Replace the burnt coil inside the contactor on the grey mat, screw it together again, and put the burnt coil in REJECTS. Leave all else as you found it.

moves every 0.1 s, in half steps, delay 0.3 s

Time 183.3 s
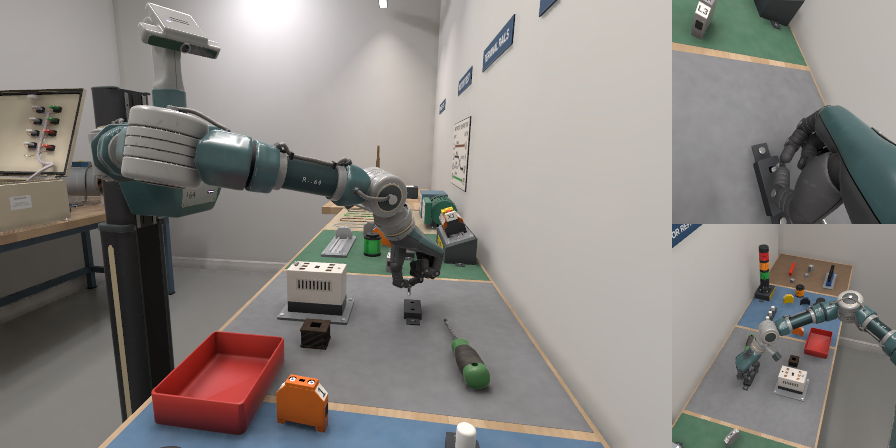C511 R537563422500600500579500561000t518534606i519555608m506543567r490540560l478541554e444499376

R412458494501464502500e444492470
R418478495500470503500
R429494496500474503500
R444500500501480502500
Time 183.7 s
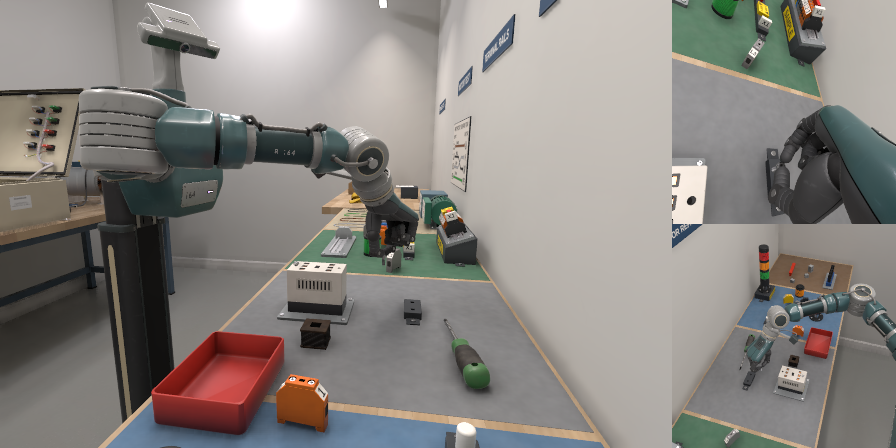C511 R522548421501600500561499579000t518534606i519555608m506544567r490541559l478540553e434495370

R459506499501486502500
R470508500
R481508502
hold
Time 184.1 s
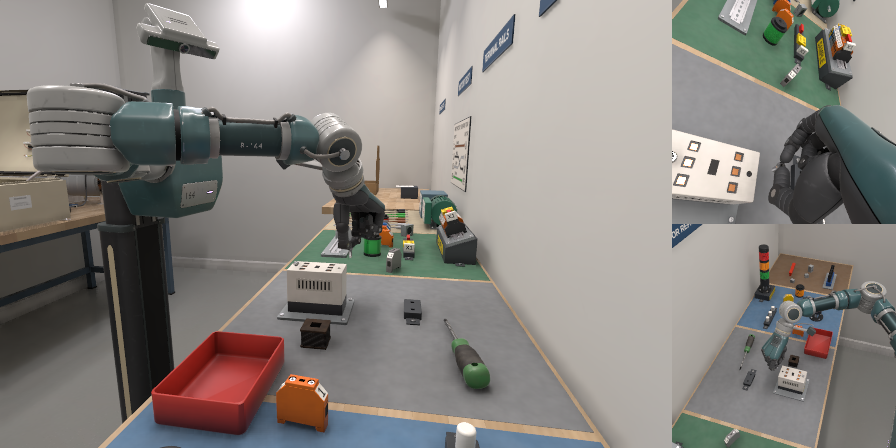C511 R508546419501600500545499589000t518534606i519555608m506544567r490541559l478540553e424495365

hold
hold
R498502501
R498506501500498503500
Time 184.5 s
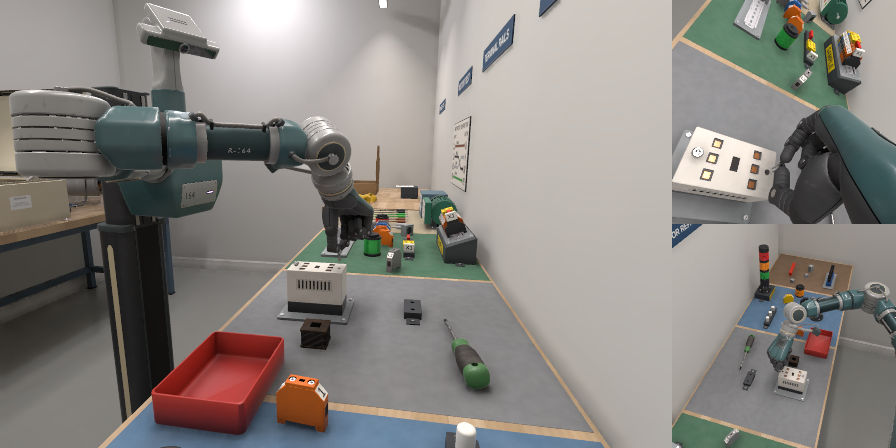C511 R504547419500600500543500590000t518534606i519555608m506544567r490541559l478540553e421496364

R498510501
R500512503502498503500
R500510503
R498508504
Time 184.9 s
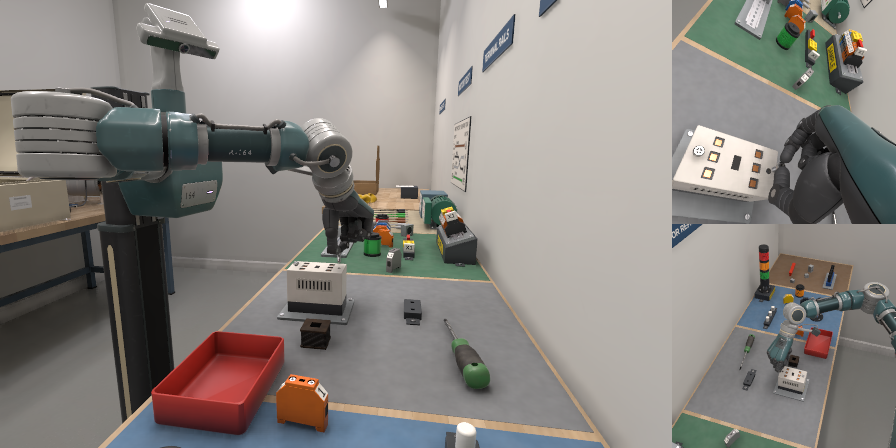C511 R504548419499600500542500591000t518534606i519555608m506544567r490541559l478540553e422497364

R498506504
R498504504
R500504503
R500506503
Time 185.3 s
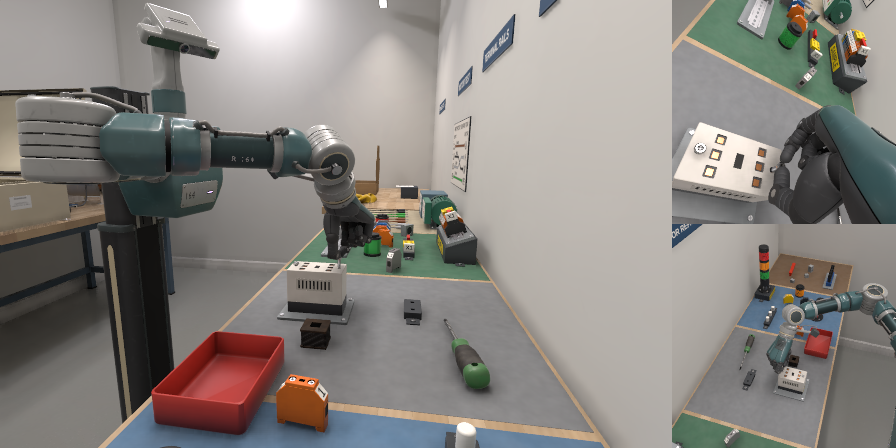C511 R504550419498600502541499591000t518534606i519555608m506544567r490541559l478540553e422498364

R498506501
R497504502
R497504502
hold
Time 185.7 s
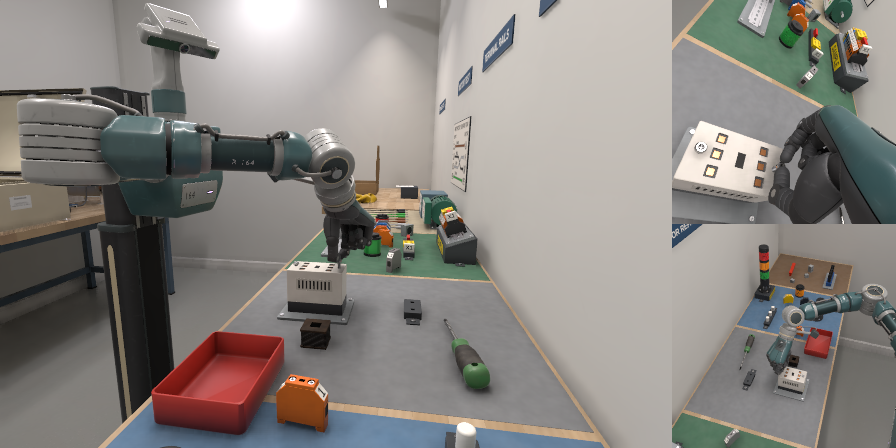C511 R504552419498600502542499591000t518534606i519555608m506544567r490541559l478540553e423499364

R500502503
hold
hold
hold
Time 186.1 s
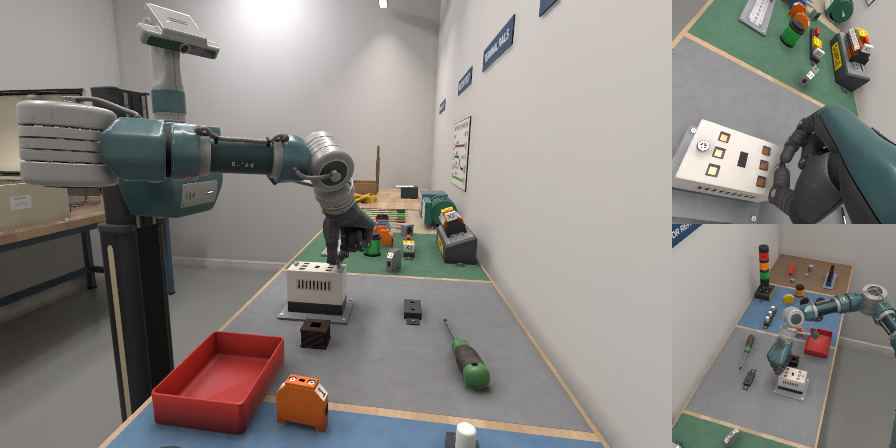C511 R503552419498600502541499591000t518534606i519555608m506544567r490541559l478540553e422499364

Rt500502499i500498499
R498498501t500501500i500499500
R498496501t500499500i500501500
R500494503t500498500i500502500
R500484503t500497500i500503500
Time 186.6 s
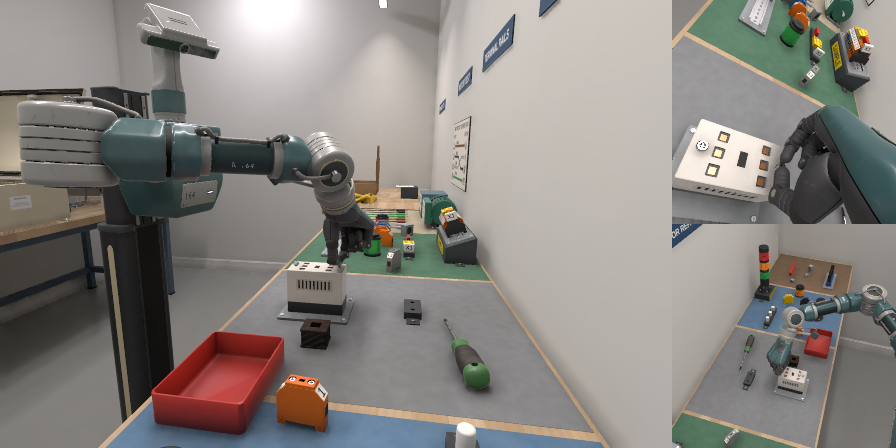C511 R504553419498600501541499591000t518534606i519555608m507544567r490541559l478540553e422499364

R500472503t500493501i499509500m500499503r500500502l500500502e497484500
R498460501i499509500m500499505r500501503
R497456502t500497500m500500506r500500504
R498458504i499503500l500500502
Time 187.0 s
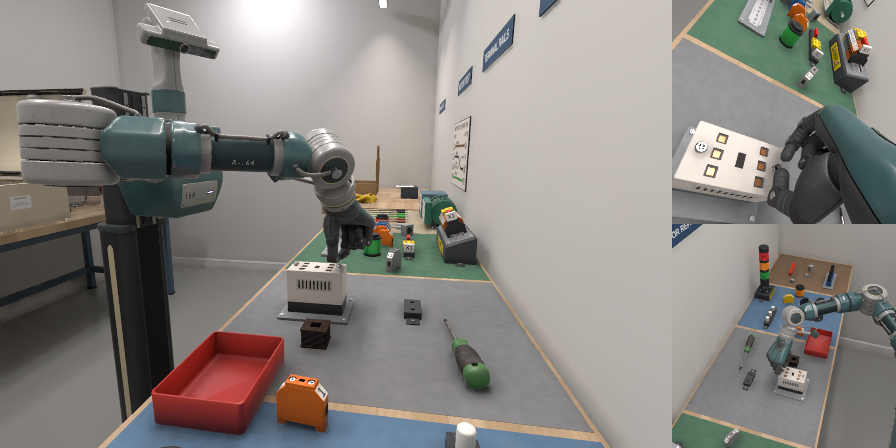C511 R504551419498600501541499591003t518532606i519557608m507544567r490541559l478540553e422499364

R500466503m500500503r500500502
R500480503t499500500r500500502
Rl500500502
hold
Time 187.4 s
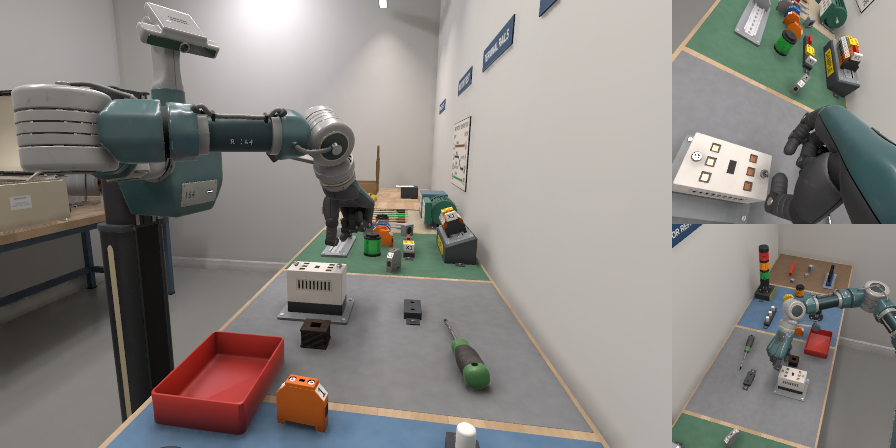C511 R503542419498600502542499591011t518528607i518566608m507544573r490541563l478540556e422495364

Rr500499501
hold
Rt501497504i500504506m499500505l501499501
Rt501487513i499515514m499505522
Rt502473517i501530516m498527543
Rt500469513i503534509m500552545
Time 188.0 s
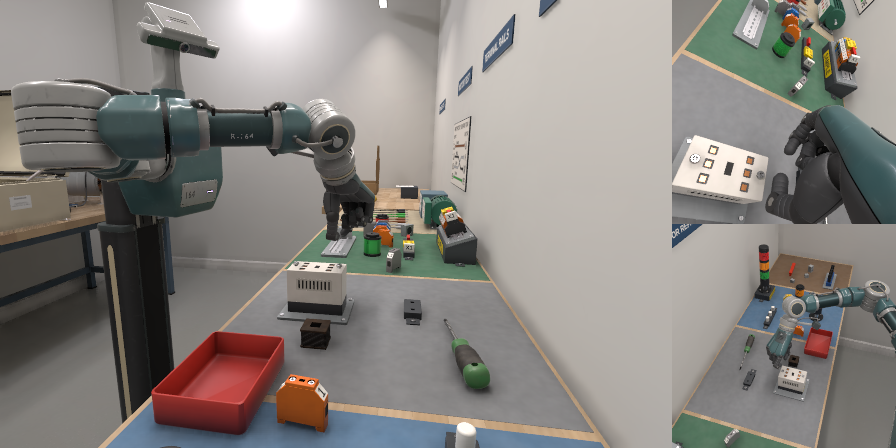C511 R504541419498600502541499591011t517528607i517566608m507543574r490541565l478540558e422494365

Rt498473505i505523503m498552529
Ri506510499m502539509
Rt497492498i504503500m502519500
Rt498497499
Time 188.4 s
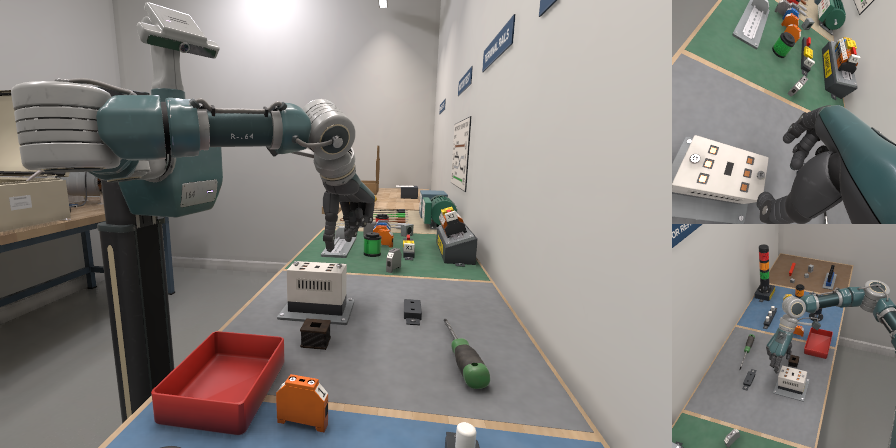C511 R504541419498600502541499591061t519504624i518595625m504565616r490540566l479539559e422494365

hold
Rm500501500
hold
R510500490498508501500t500505501i500492501m500494500
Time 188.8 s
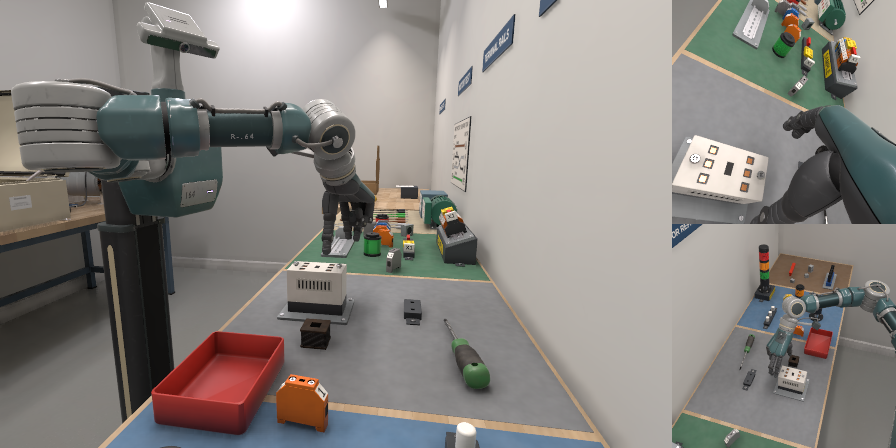C511 R504541419498600502541499591096t515488623i523606624m506605625r490540566l479539559e422494365

R529502468500522503500t500511501i500486501m500488500
R548506444502538503500t500511501i500486501m500488500
R563510427502548503500t500513500i500488500m500488500e508498504
R570512417502552503500t500513500i500488500m500488500e515496506
R573510417502554503500t500513500i500490500m500488500e523494510
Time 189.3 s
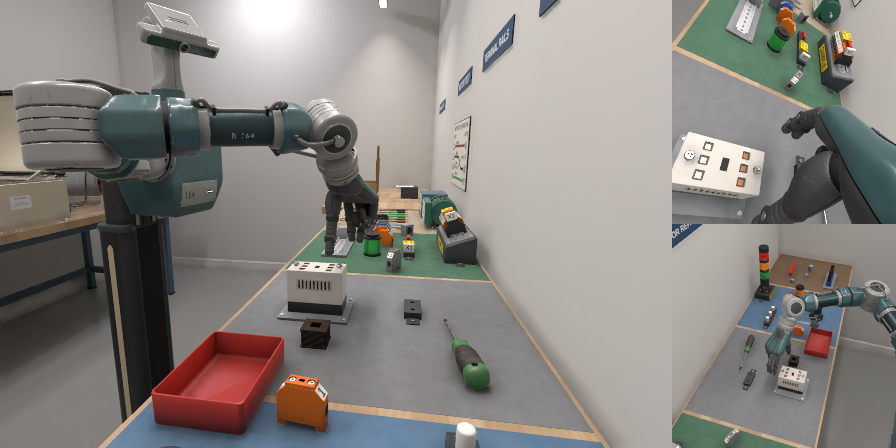C511 R506541416497600501547500588091t515493624i523598625m506601625r490540566l479539559e423494365

R571510416502556503500t500504500i500499500m500498500e527498512
R573510417501556502500t500507500i500498500m500498500r500500498l500500498
R571508416501556502500t500503500m500497500r500500501l500500501
R571512416501554502500m500497500r499500500l501500500
